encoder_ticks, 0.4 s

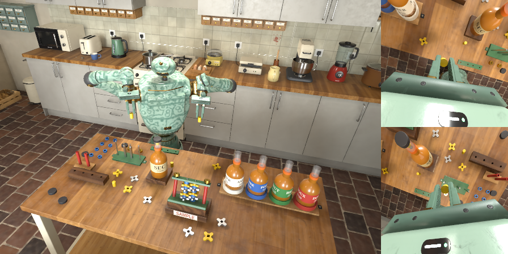R joints -12 127 61 110 148 -107 -96, 472 -275 370, 38 -2 -92, 0 -100 2, 19. L joints 125 34 -78 96 -120 114 0, 548 117 328, 34 -17 -93, -46 -89 0, 19. Torso joints 225. Base. Camera 1797 -336 1106, -80 25 -54, 29 96 2
1912,3493,2738,3304,3732,828,960,19,3470,2432,1156,3146,679,3347,2050,19,225,0,0,2048

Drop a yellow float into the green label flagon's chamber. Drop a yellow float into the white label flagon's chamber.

1912,3495,2738,3303,3732,828,961,15,3469,2434,1156,3146,679,3347,2049,14,225,35,56,2030
